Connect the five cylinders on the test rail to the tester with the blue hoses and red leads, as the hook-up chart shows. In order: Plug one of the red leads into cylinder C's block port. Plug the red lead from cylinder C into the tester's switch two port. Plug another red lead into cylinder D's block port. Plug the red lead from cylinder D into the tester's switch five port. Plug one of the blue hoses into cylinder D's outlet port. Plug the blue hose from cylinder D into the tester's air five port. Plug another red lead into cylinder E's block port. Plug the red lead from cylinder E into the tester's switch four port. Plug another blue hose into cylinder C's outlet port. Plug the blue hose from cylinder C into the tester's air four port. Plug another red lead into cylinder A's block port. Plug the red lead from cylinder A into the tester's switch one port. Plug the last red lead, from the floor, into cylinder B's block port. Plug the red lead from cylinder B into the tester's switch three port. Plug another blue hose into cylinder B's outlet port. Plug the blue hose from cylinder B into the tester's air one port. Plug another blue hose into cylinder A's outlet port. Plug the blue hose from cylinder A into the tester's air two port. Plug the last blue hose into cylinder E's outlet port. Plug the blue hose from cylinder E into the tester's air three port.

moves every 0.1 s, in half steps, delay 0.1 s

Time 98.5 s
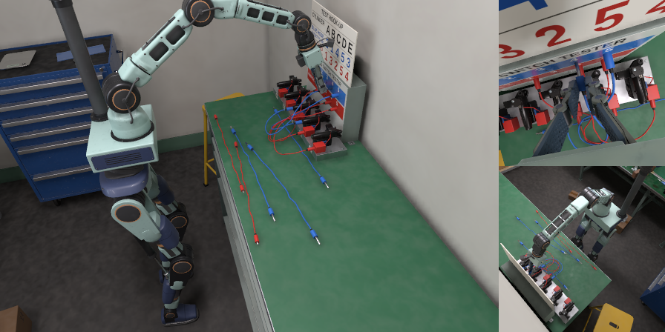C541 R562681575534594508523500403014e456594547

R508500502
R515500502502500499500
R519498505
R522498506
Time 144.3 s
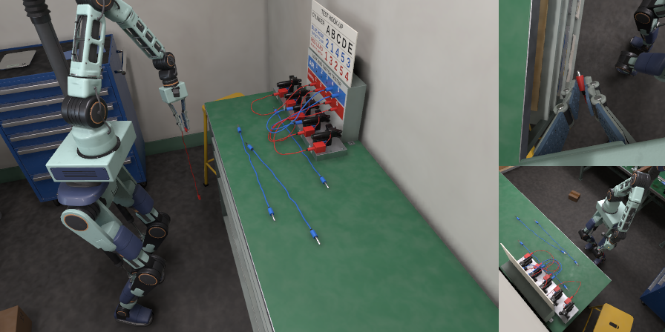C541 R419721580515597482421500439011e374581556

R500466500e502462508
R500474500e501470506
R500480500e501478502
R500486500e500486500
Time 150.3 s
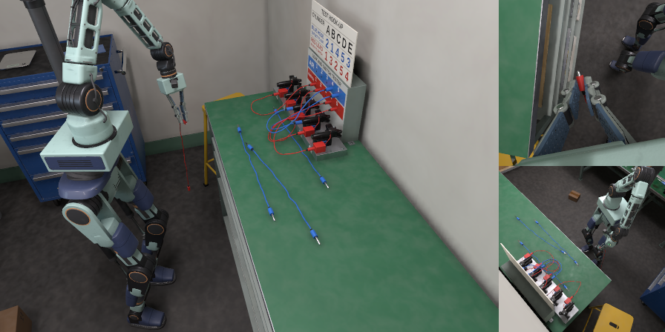C541 R419712580515597482421501439011e375571557

hold
hold
hold
hold
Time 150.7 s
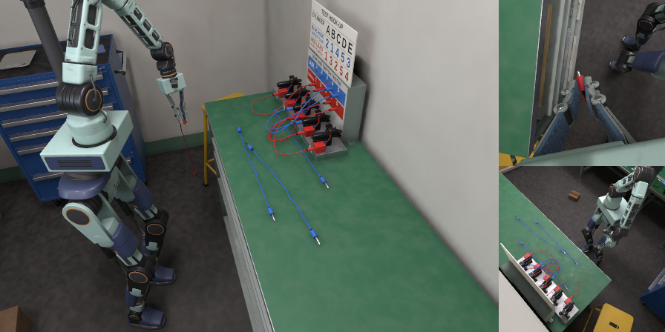C541 R419712580515597482421501439011e375571557

hold
hold
hold
hold
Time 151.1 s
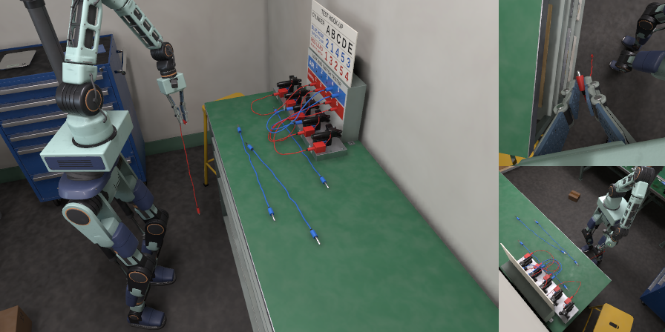C541 R419712580515597482421501439011e375571557

hold
hold
hold
hold
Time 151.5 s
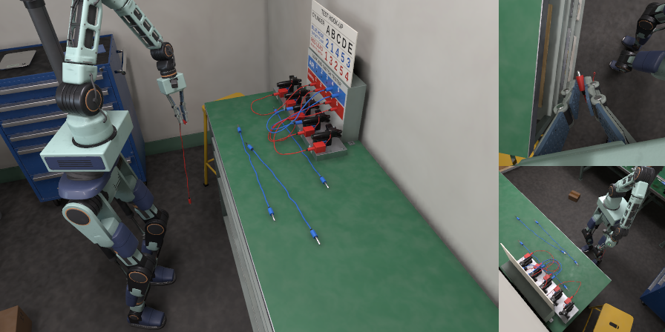C541 R419712580515597482421501439011e375571557

hold
hold
hold
hold
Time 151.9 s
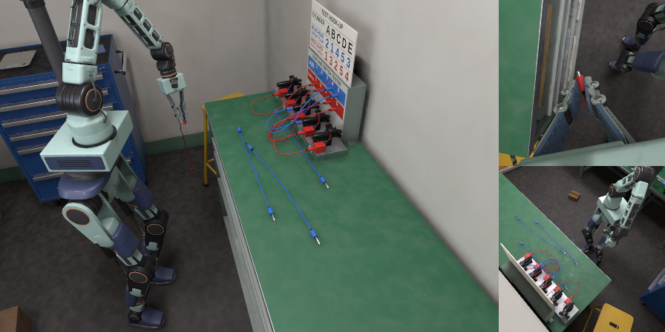C541 R419712580515597482421501439011e375571557

hold
hold
hold
hold
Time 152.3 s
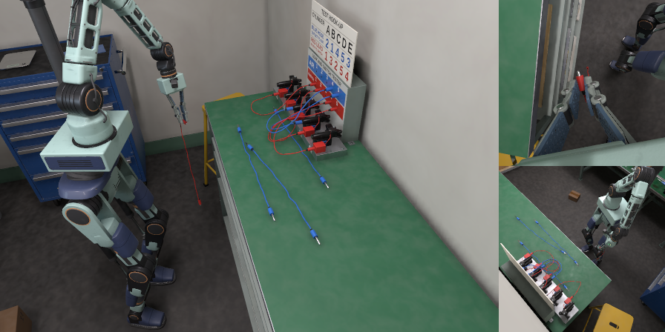C541 R419712580515597482421501439011e375571557

hold
hold
hold
hold
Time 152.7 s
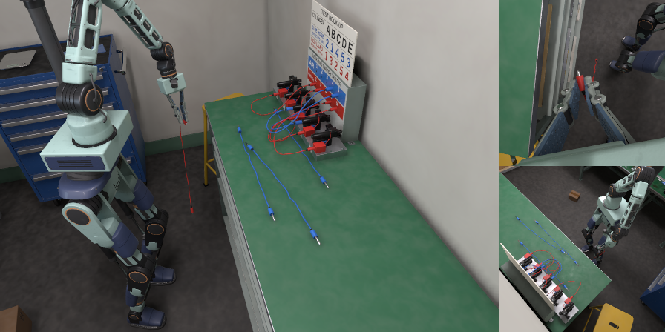C541 R419712580515597482421501439011e375571557

hold
hold
hold
hold
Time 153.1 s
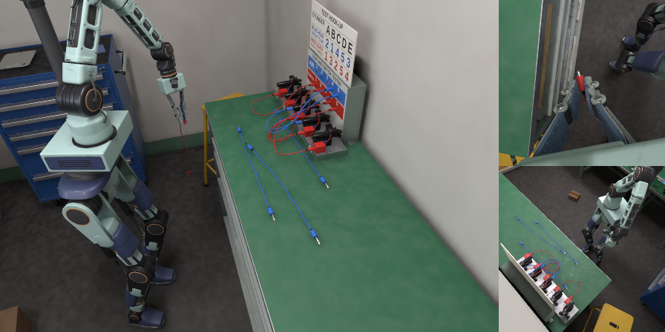C541 R419712580515597482421501439011e375571557

hold
hold
hold
hold
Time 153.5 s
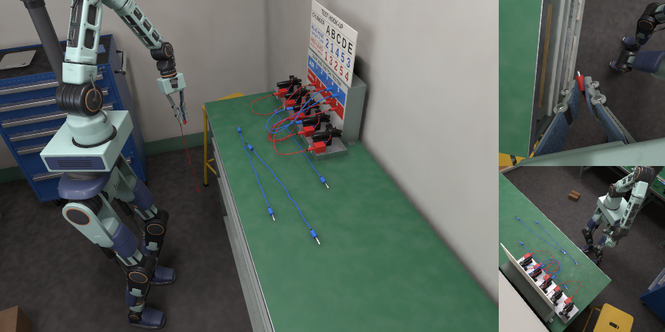C541 R419712580515597482421501439011e375571557

hold
hold
hold
hold
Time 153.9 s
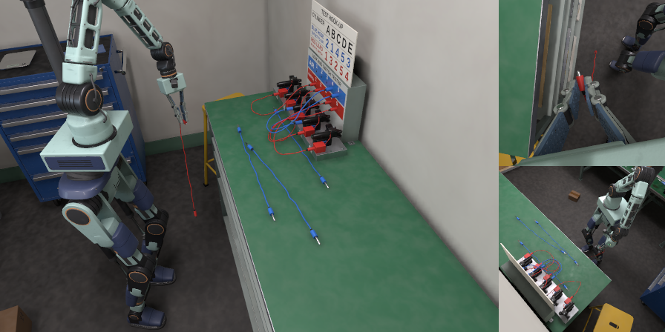C541 R419712580515597482421501439011e375571557

hold
hold
hold
hold
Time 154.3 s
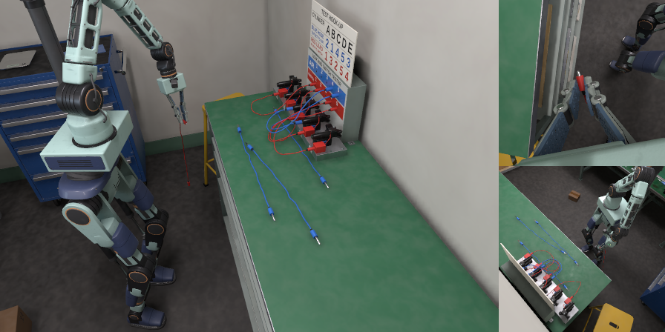C541 R419712580515597482421501439011e375571557

hold
hold
hold
hold
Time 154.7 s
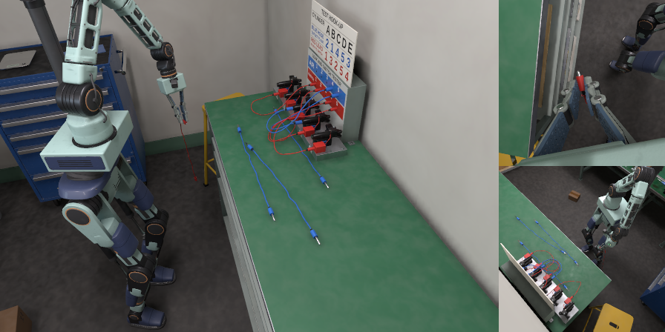C541 R419712580515597482421501439011e375571557

hold
hold
hold
hold
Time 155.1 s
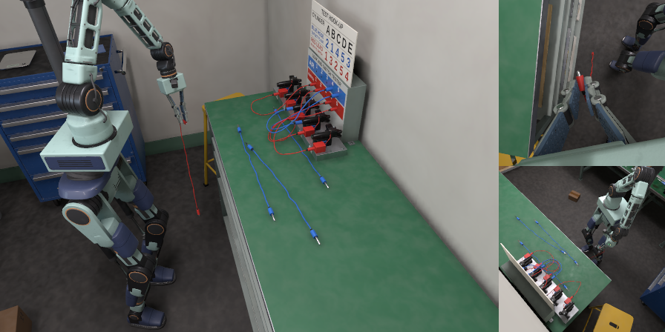C541 R419712580515597482421501439011e375571557

hold
hold
hold
hold
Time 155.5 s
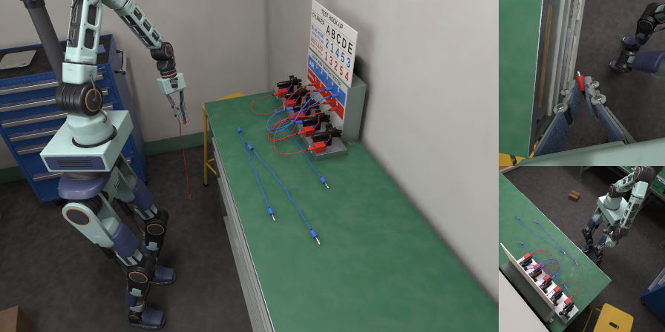C541 R419712580515597482421501439011e375571557

hold
hold
Re490502506
Re483502510
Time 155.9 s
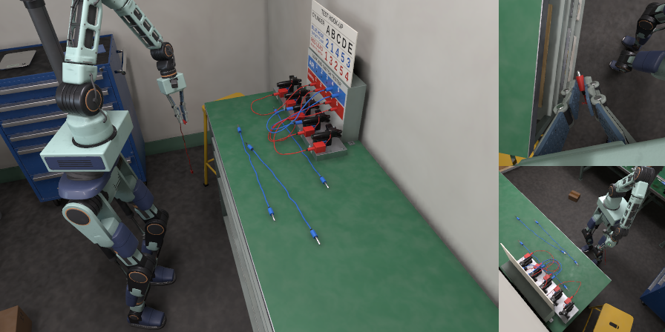C541 R419712580515597482421501439011e374571558

R502498496
R505496485499496498500
R510494473500492500500
R515492463500490500500
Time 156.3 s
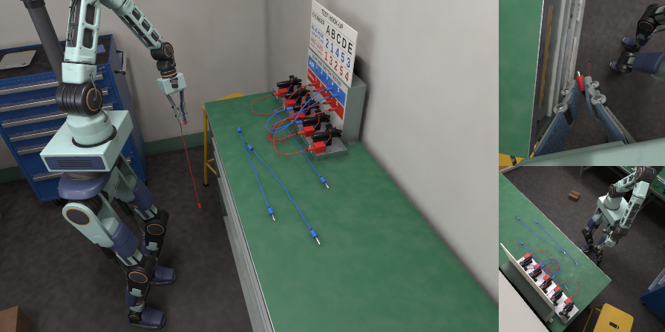C541 R420711578516597482422501437011e373570557

R521492453500488500500
R525488443500484500500
R528486434500480500500
R532484425499480498500
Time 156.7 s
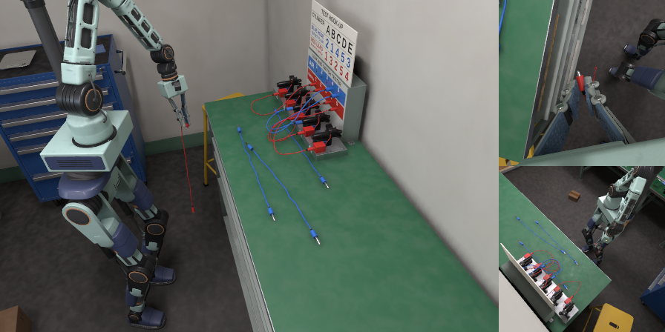C541 R424709567517597484430501429011e375566548

R537480413497476499500
R540478404498472501500
R543474396500472500500
R545466387499470498500
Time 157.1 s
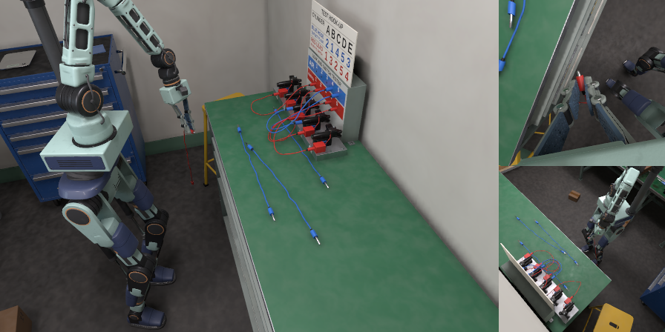C541 R433705547520597487445501417011e377561534

R544458383497470499500
R543452384497472499500
R541446385497472499500
R536438388497474499500
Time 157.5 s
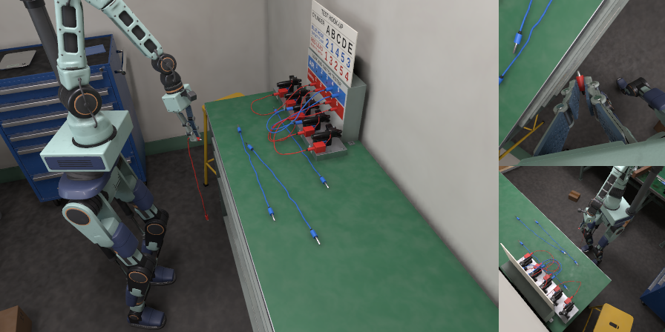C541 R442695521523597492464501407011e372557516

R533430392497478499500
R532424397498480501500
R528416402498480501500
R523408414497484499500
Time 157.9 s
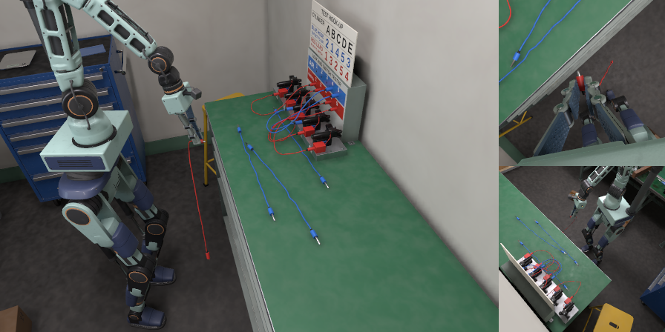C541 R448679497524597496481501402011e362556508

R522402427497486499500
R518394440498488501500
R517386450498492501500
R512386462498494501500
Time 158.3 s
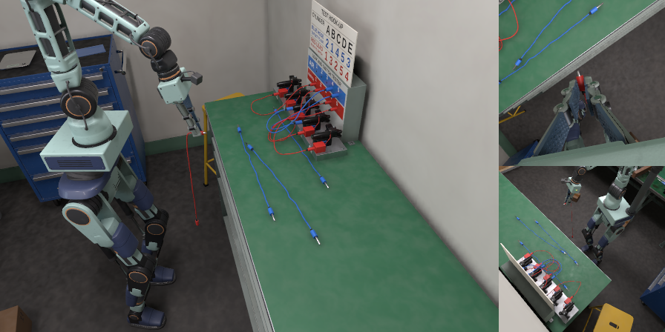C541 R452656481525597498491500400011e356556505

R511386472
R509384480500498500500
R506384487500498500500
R505388492
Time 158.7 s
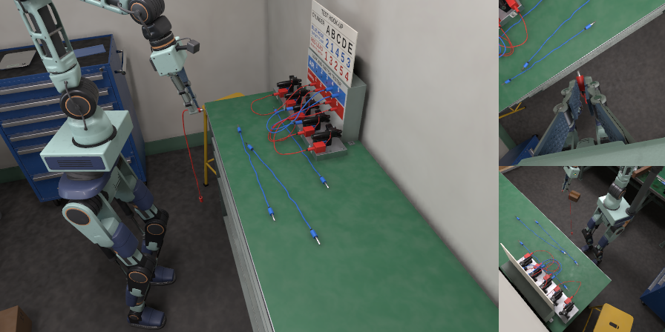C541 R453634475525597498493500400011e353556505

R507394496
R506406499
R506414499
R505426497
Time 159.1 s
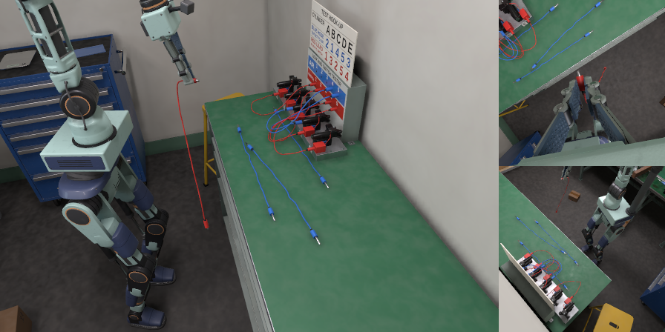C541 R454608473525597498494500400011e356556505

R503436498501498502500
R504450500
R504460500
R503470501
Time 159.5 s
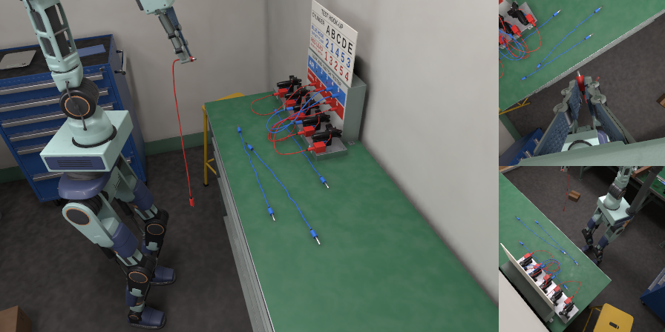C541 R454595472525597499495500400011e361556506

R502478499
hold
hold
hold
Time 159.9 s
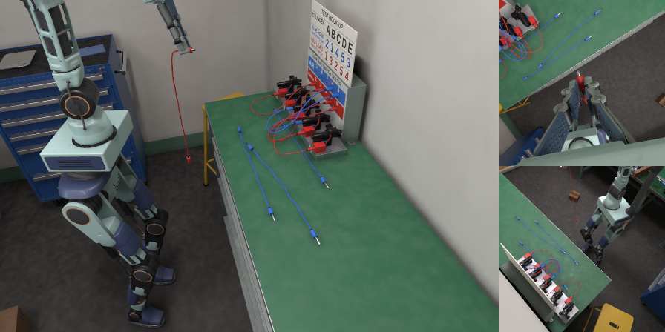C541 R454591472525597499495500400011e363556507

hold
hold
hold
B505500506
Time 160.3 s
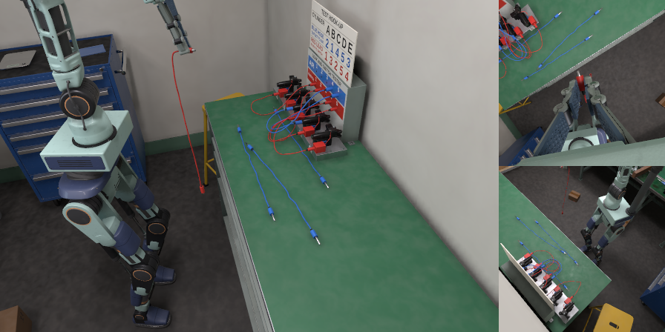C541 R454591472525597499495500400011e363556507

B515501519
B529503536
R507502503 B540505551
B547506560
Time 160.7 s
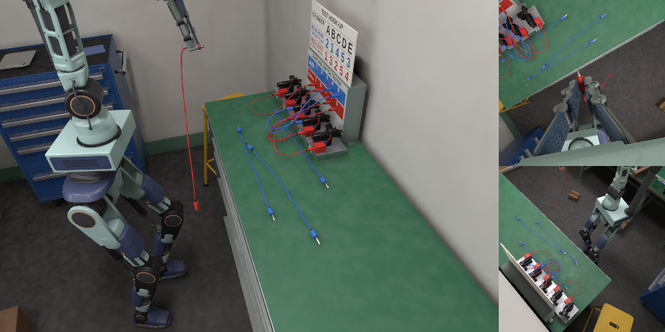C541 R462591478525597501500500400011e369556507

B548506562
B544505558
B536504547
B525502532
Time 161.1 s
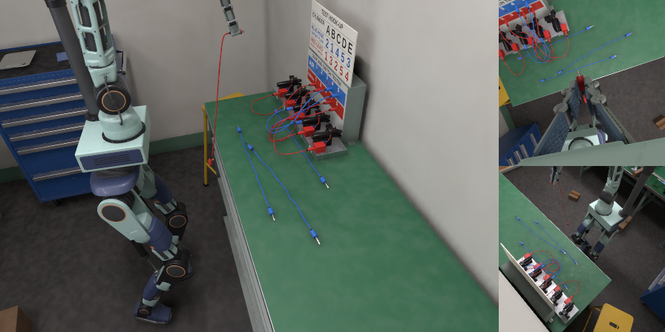C541 R490592505524597505520500402011e394556515

B511501515
hold
hold
hold
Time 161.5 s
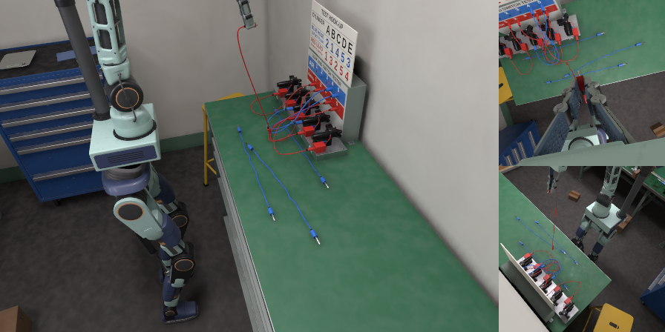C541 R494592511523597506525500403011e397556517

hold
hold
hold
hold
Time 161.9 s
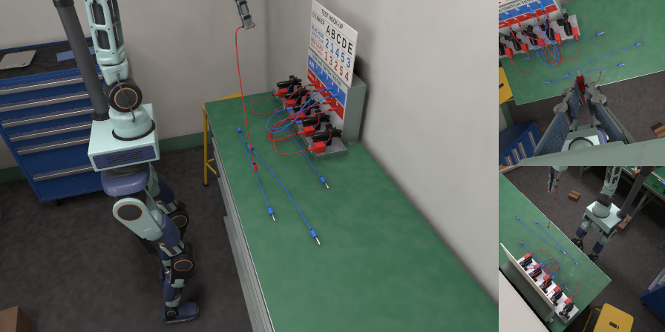C541 R494591511524597506524500403011e396556516

hold
hold
hold
hold
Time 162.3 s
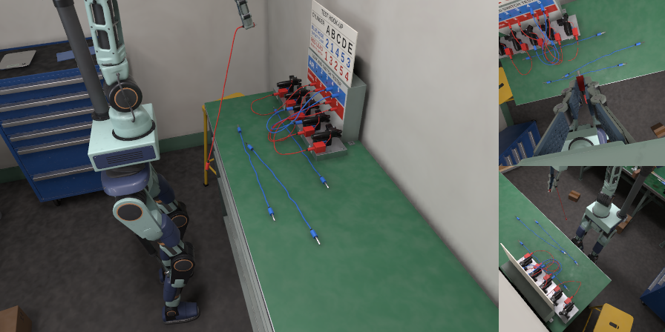C541 R494591511524597506524500403011e396556516

hold
hold
R499520503
R497540507
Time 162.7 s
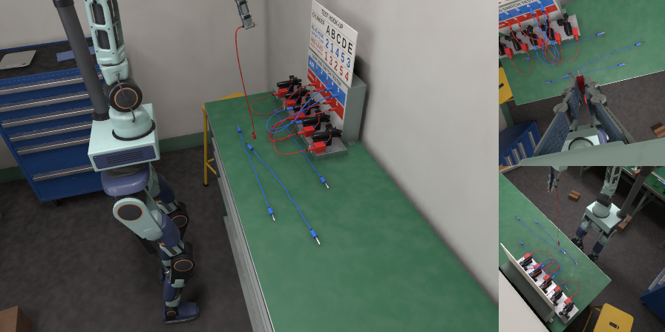C541 R494591511524597506524500403011e396556516

R495554512
R496562516e476500479
R492568530
R488572547
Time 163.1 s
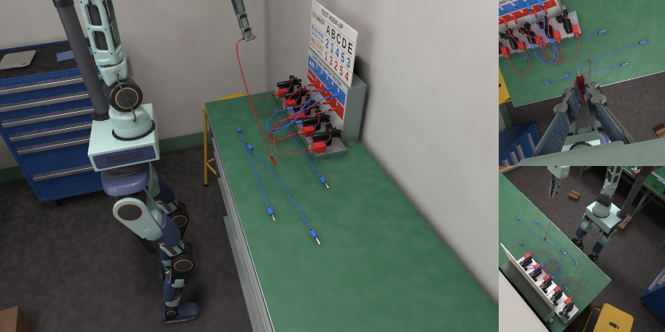C541 R493605514524597506524500403011e391556512

R485570560500502500500
R483570573
R482570578
R481570577
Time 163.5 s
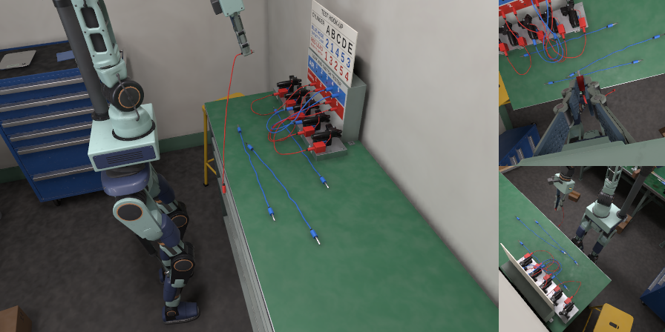C541 R491619526524597506524500403011e387556510

R479570575
R482570576
R484570575
R487574575
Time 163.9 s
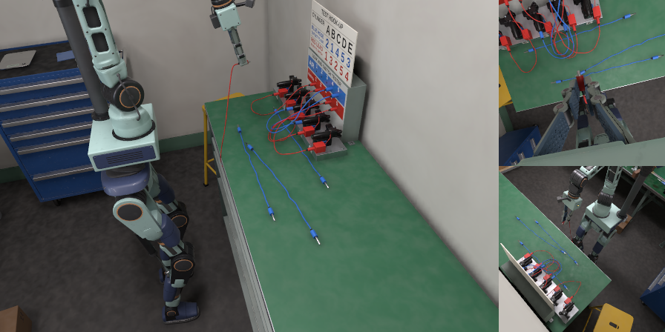C541 R487636545524597506523500403011e389556513

R490576573
R494578571
R497578569
R500582570
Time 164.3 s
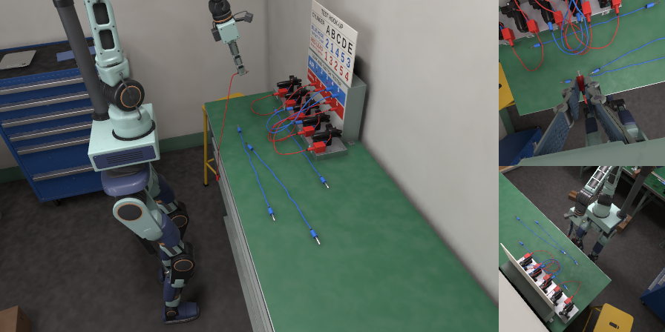C541 R485653561523597506524500403011e396556521

R502582566
R506580564e542514566
R508578560
R509572558
